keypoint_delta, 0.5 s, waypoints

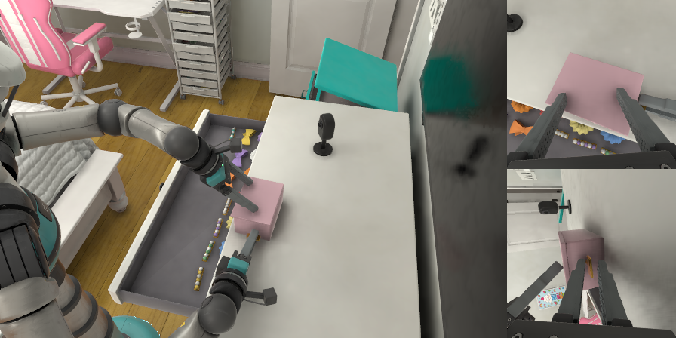R -7 770 517, 28 30 91, -22 94 -24, 17. L -13 719 611, 60 80 8, 14 0 -99, 73. Camera 891, -1 72 69, 100 1 0

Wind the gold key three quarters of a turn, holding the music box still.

R499499492500501500500501500 L502509500498504496496503505
